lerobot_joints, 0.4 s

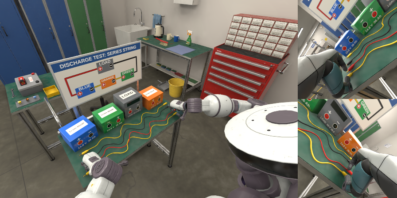R joints 82 65 -49 135 28 -90 53, 668 -315 823, 17 -30 -94, 98 -1 18, 8, tips 24 38 133, 26 79 135, 8 54 93. L joints 81 71 -50 134 27 -82 54, 676 345 823, 22 29 -93, -97 0 -23, 9, tips 24 -37 134, 26 -79 135, 8 -54 93. Torso joints 272. Base. Camera 207 376 1571, 58 -54 -61, -67 -74 1
{"right_j1.pos": 81.7, "right_j2.pos": 65.0, "right_j3.pos": -48.7, "right_j4.pos": 134.6, "right_j5.pos": 27.7, "right_j6.pos": -90.1, "right_j7.pos": 52.6, "right_grip.pos": 7, "right_thumb_x.pos": 24.5, "right_thumb_y.pos": 37.6, "right_thumb_z.pos": 133.3, "right_index_x.pos": 26.4, "right_index_y.pos": 78.5, "right_index_z.pos": 134.8, "right_middle_x.pos": 8.4, "right_middle_y.pos": 54.3, "right_middle_z.pos": 93.1, "left_j1.pos": 81.1, "left_j2.pos": 70.6, "left_j3.pos": -49.8, "left_j4.pos": 134.0, "left_j5.pos": 26.9, "left_j6.pos": -81.7, "left_j7.pos": 54.2, "left_grip.pos": 8, "left_thumb_x.pos": 24.3, "left_thumb_y.pos": -37.3, "left_thumb_z.pos": 133.5, "left_index_x.pos": 26.4, "left_index_y.pos": -78.9, "left_index_z.pos": 135.0, "left_middle_x.pos": 8.5, "left_middle_y.pos": -54.4, "left_middle_z.pos": 92.6, "t1.pos": 272.0, "forward.pos": 0.0, "left.pos": 0.0, "turn_left.pos": 0.0}

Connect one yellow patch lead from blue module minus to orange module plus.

{"right_j1.pos": 80.2, "right_j2.pos": 64.3, "right_j3.pos": -49.4, "right_j4.pos": 133.2, "right_j5.pos": 26.2, "right_j6.pos": -88.4, "right_j7.pos": 52.6, "right_grip.pos": 7, "right_thumb_x.pos": 24.6, "right_thumb_y.pos": 37.5, "right_thumb_z.pos": 133.3, "right_index_x.pos": 26.3, "right_index_y.pos": 78.7, "right_index_z.pos": 134.9, "right_middle_x.pos": 8.9, "right_middle_y.pos": 54.5, "right_middle_z.pos": 92.5, "left_j1.pos": 79.6, "left_j2.pos": 69.9, "left_j3.pos": -50.5, "left_j4.pos": 132.7, "left_j5.pos": 25.0, "left_j6.pos": -79.9, "left_j7.pos": 54.2, "left_grip.pos": 7, "left_thumb_x.pos": 24.4, "left_thumb_y.pos": -37.5, "left_thumb_z.pos": 133.5, "left_index_x.pos": 26.6, "left_index_y.pos": -78.5, "left_index_z.pos": 135.7, "left_middle_x.pos": 9.2, "left_middle_y.pos": -54.5, "left_middle_z.pos": 92.8, "t1.pos": 272.0, "forward.pos": 0.2, "left.pos": 0.0, "turn_left.pos": 0.0}
